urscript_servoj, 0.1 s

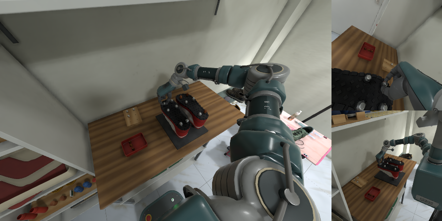R joints 96 65 -110 86 -52 56 114, 539 -276 193, -1 1 -100, 32 95 0, 4, tips 15 33 125, 16 59 125, 7 45 63, -11 43 56, -22 42 51. Torso joints 721. Base. Head -30 49. Camera 121 -45 679, 57 -33 -76, -50 -87 0
servoj([1.6680, 1.1305, -1.9189, 1.4982, -0.8996, 0.9749, 1.9885])
rq_move(245)
set_thumb([0.015, 0.033, 0.125])
set_index([0.016, 0.059, 0.125])
set_middle([0.007, 0.045, 0.063])
set_ring([-0.011, 0.043, 0.056])
set_little([-0.022, 0.042, 0.051])
set_torso([0.721])
set_base([0.000, 0.000, 0.0000])
set_head([-0.5253, 0.8553])

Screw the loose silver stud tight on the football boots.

servoj([1.6670, 1.1280, -1.9165, 1.4977, -0.9000, 0.9798, 1.9727])
rq_move(255)
set_thumb([0.016, 0.042, 0.122])
set_index([0.017, 0.051, 0.122])
set_ring([-0.011, 0.043, 0.055])
set_little([-0.021, 0.041, 0.051])
set_base([0.000, 0.000, -0.0001])
